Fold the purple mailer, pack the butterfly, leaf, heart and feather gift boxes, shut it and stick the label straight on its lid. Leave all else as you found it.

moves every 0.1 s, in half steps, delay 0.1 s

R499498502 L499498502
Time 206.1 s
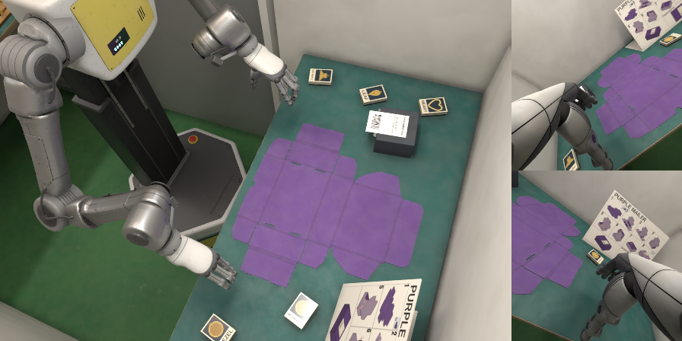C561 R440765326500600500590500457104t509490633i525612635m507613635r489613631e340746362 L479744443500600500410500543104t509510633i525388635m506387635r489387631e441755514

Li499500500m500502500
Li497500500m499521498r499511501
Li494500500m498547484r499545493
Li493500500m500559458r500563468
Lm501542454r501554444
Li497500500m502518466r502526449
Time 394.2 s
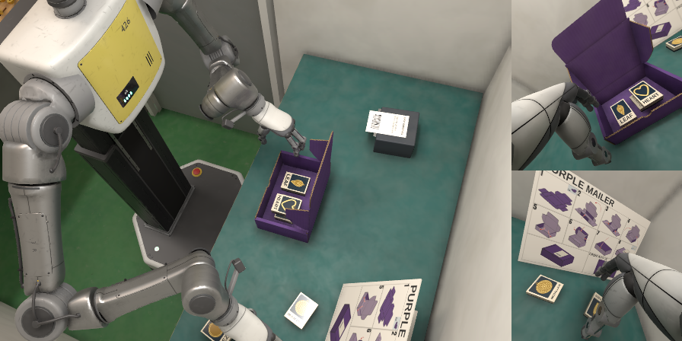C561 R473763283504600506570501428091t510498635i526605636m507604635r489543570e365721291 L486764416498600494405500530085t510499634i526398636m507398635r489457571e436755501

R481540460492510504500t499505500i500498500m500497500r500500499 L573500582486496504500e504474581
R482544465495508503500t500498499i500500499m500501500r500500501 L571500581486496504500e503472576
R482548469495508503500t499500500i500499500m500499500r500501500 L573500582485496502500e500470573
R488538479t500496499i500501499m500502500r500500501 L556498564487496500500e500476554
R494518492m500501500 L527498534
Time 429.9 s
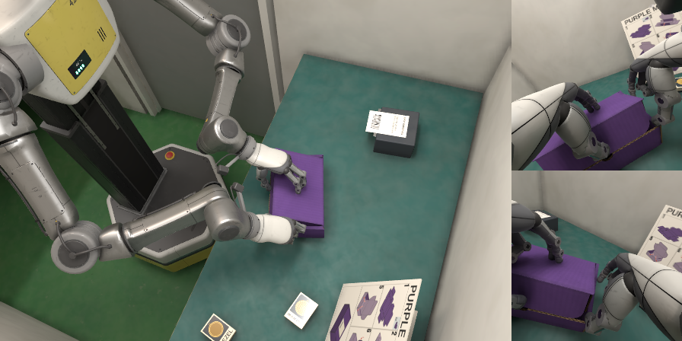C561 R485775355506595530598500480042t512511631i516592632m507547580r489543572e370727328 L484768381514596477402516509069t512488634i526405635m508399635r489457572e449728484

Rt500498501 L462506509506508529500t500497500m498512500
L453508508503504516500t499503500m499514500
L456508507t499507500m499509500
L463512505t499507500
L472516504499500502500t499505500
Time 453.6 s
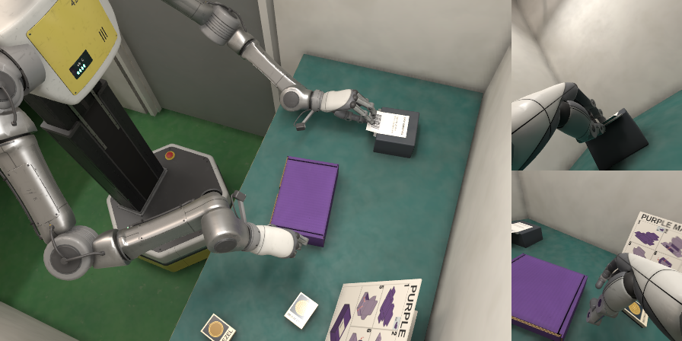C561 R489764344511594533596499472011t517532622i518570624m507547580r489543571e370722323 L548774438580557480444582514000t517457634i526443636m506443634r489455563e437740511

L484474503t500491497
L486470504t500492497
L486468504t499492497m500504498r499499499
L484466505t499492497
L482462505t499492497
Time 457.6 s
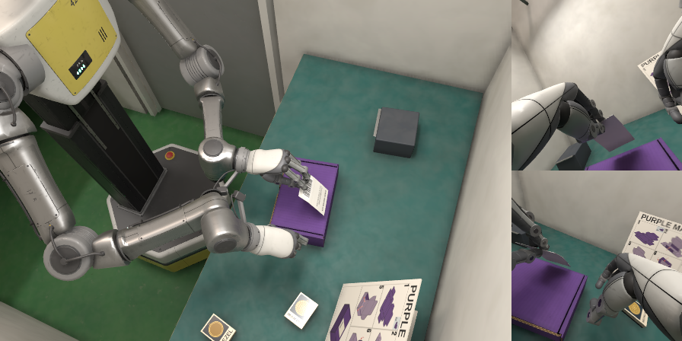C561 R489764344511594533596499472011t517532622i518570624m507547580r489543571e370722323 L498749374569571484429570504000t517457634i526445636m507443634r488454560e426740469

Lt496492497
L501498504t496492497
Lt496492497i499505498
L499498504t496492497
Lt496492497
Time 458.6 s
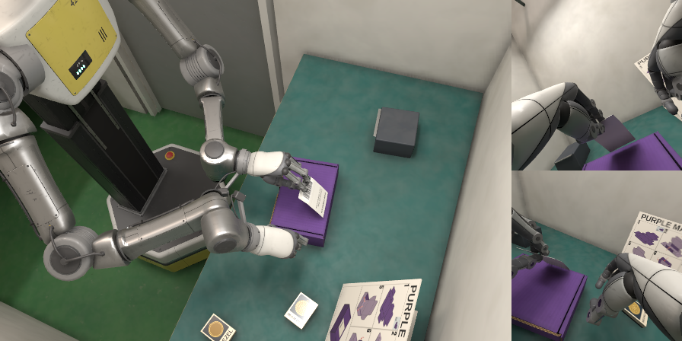C561 R489764344511594533596499472011t517532622i518570624m507547580r489543571e370722323 L498753374569571485429571507000t517457633i526445635m507443634r488454560e426741470

L492516504499502497500t496492498
L486516506499500496500t496492498
L483516507498500493500t496492497
L481516507498500493500t496492497
L479518508498500493500t496492497
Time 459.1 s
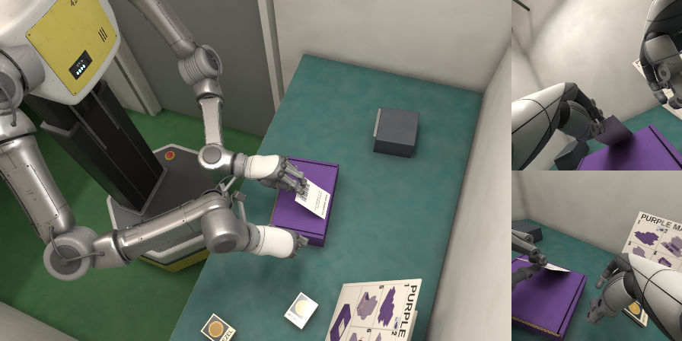C561 R489764344511594533596499472011t517532622i518570624m507547580r489543571e370722323 L495758375572567484433574507000t517457634i526445635m507443634r488454560e424743472

L479520508499500491500t496492497
L481522507499500491500t496492497
L481522507497500491500t496492497
L481522507496500492500t496492497
L484522505498500493500t496492497
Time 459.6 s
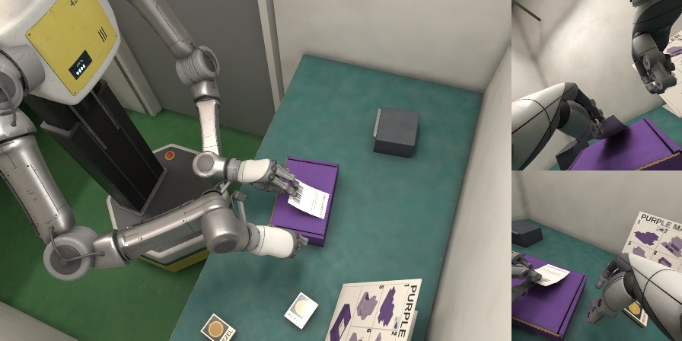C561 R489764344511594533596499472011t517532622i518570624m507547580r489543571e370722323 L491763376577561483439579505000t517457634i526445635m507443634r488454560e422744473

L486522506498500493500t496492497
L488520505500500494500t496492498
L491520503t496492498
L494514505t496492497
Lt496492497
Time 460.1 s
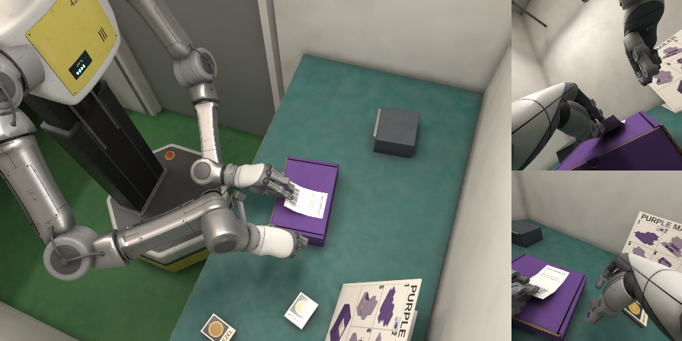C561 R489764344511594533596499472011t517532622i518570624m507547580r489543571e370722323 L488769377580557482442582505000t517457634i526445635m507443634r488454560e420745472

L499500504t496492497
Lt496492497
L499498502498500499500t496492497
Lt496492497
Lt496492497
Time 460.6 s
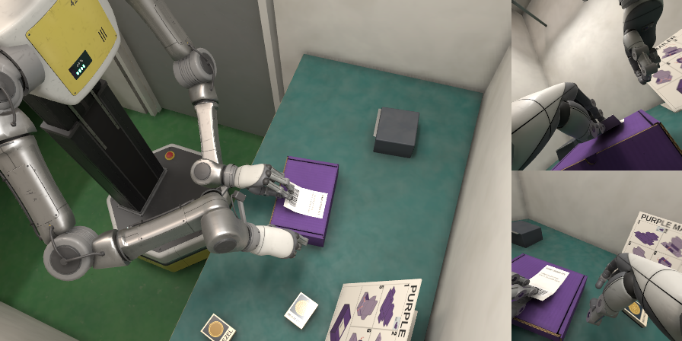C561 R489764344511594533596499472011t517532622i518570624m507547580r489543571e370722323 L488770377580557482442582504000t517457634i526445635m507443634r488454560e420745472

R508500515498490499500 Lt496492497
R524502537498470499500 Lt496492497
R538506552496456499500t500499500i500501500 Lt496492497
R543504556497452497500 Lt496492497m499504497
R541504557497450497500t500498500i500501500 Lt496492497
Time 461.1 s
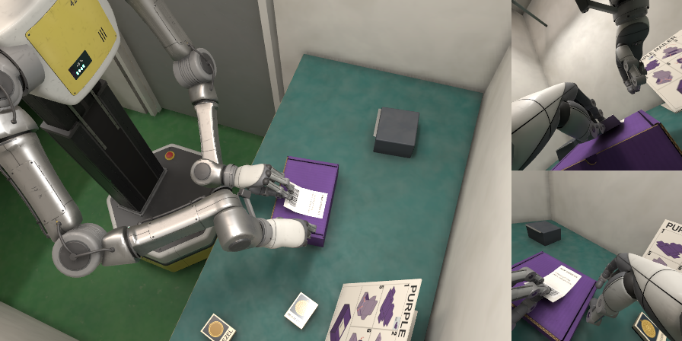C561 R494765351504594533600498495011t516531622i518570624m507547580r489543571e377718324 L488770377580557482442582504000t517457634i526445635m507443634r488454560e420745472

R541504557496450499500 Lt496492498
R541506557496454499500i500501500 Lt496492498
R538508558497456497500 Lt496492497
R531520560499464497500 Lt496492497
R521540559498480499500 Lt496492497
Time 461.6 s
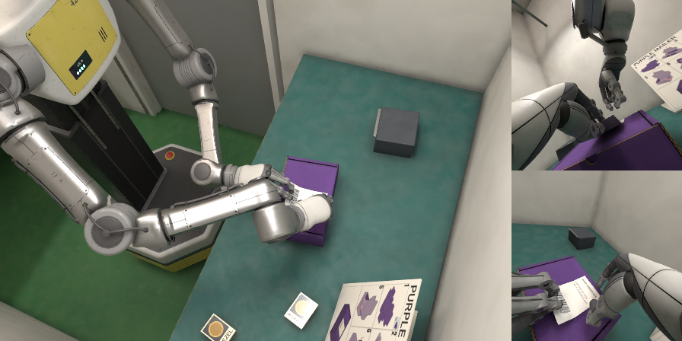C561 R505768366492595529593496537013t516530622i518572624m507547580r489543571e397710332 L488770377580557482442582504000t517457634i526445635m506443634r488454560e420745472

R509546545 Lt496492497
R502534521 Lt496492497
R499522504 Lt496492497m500504498
R497520501 Lt496492497
R497520501 Lt496492497
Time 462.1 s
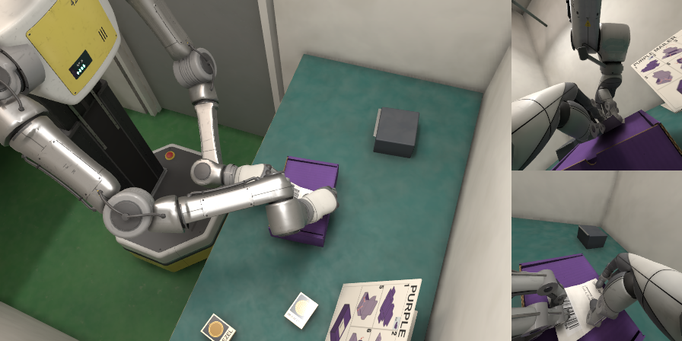C561 R507777373490595528591497542013t516530621i518571623m507547580r489543571e405712343 L488770377580557482443582504000t517457634i526445635m506443634r488454560e420745472

Rt500499501i499501500 Lt496492497
Lt496491497
R496516501500500500500i499502501 Lt496492497
Rt500499502i499502502 Lt496492497
Rt500500501i500500501 Lt496492497
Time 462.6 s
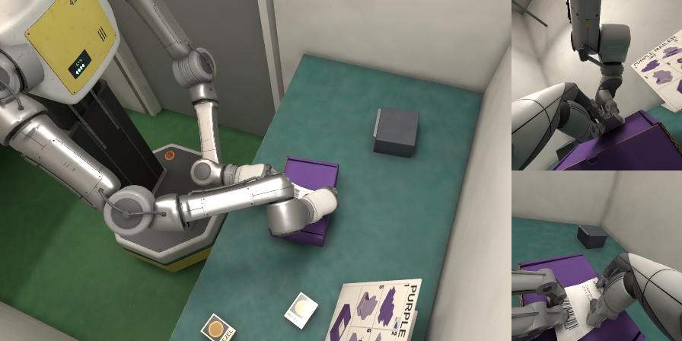C561 R507778373491595528590496542013t516530621i518571622m507547580r489543571e405712343 L488770377580557482443582504000t517457634i526445635m506443634r488454560e420745472

Rt500503501i500497500m500500498r500500498 Lt498496499i499502499m500502499
Rt500505500i500495499m500500496r500500497 Lt500499500i500499500m500500501
Rt500505500r500500497 Lt500501500m500499500
Rt500504501m500500497r500500497 Li500499500
Rt500502501i500501501m500500497r500500497 Lt500501499i500499500m500499499
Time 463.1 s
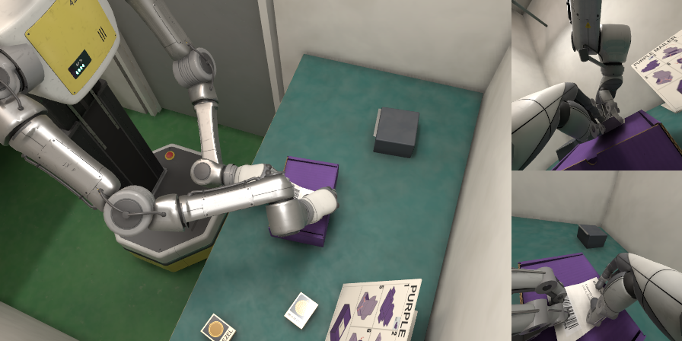C561 R507778373490596528591497542008t517532620i519566621m507547576r489544568e405712343 L488769377580557482443582504000t517459634i526444635m506442634r488454560e420745472

Rt500501502m500500497r500500497 Lt500501500i500498500m500498500
Rt499500502i499503502m500500497r500501498 Lt499505499i500494500m500495500r500500501
Rt499499502i499504502m500501499 Lt499508500i500490500m500492501r500502505
Rm500500501r500501501 Lt499508500r501503507
Rm500500503r500500502 Lt499506500m500496501r501503507
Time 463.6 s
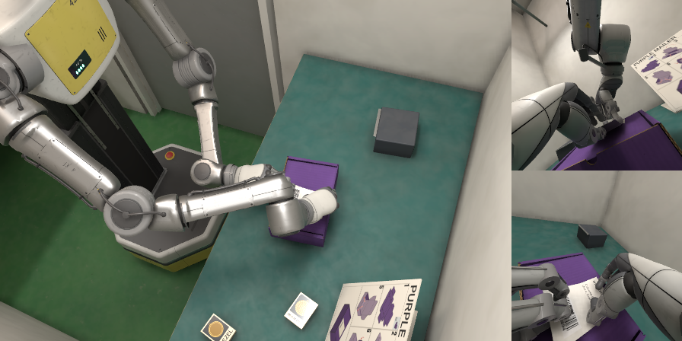C561 R507778373490596528591497542009t517532620i519566621m507547572r489544565e405712343 L488769377580557482443582504013t516466634i526437635m506436634r488455563e420745472

Rt499498502i499505502m500500503r500500503 Lt499504500r501501506
Rm500500503 Lr500500504
Rr500499502 L495498503t500501500
Rm500500502 L492498504
Rm500500502r500499501 L490498505t500499500
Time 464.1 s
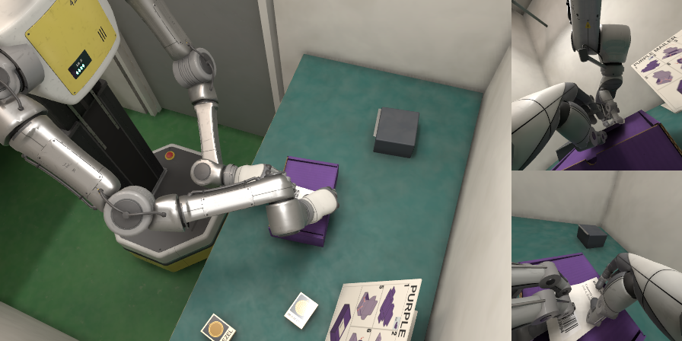C561 R507778373490596528591497542010t517531620i518567621m507547577r489544569e405712343 L488769377580557482443582504021t515470634i526433635m506433635r489457571e420745472

Rr500500501 L487498507t500498500
L486498506
L484496505t500499500
L481496507t500499500
L475496507
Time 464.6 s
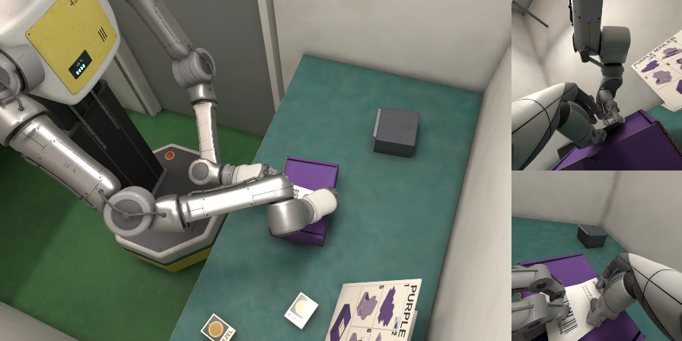C561 R507778373490595528591497542010t517531620i518568621m507547578r489544569e405712343 L486770377580557482443582504018t516468635i526433635m506433635r489457571e419746473

Rt500500502i500503502 L470494507
Rt500500502m500500499r500500499 L474498509t500499500e497506510
L481500507
hold
Ri499502502
